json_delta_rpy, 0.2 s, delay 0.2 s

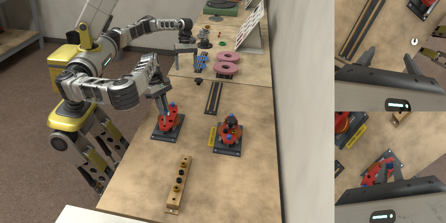R 382 -114 938, 30 -19 -93, -53 -85 0, 17. L 419 275 952, 11 -32 -94, -95 -33 0, 80. Base. Camera 582 -1145 1639, -15 82 -56, 98 18 1

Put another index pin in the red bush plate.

{"right": {"position": {"x": 0.2, "y": 0.0, "z": -7.3}, "grip": 0.08}}
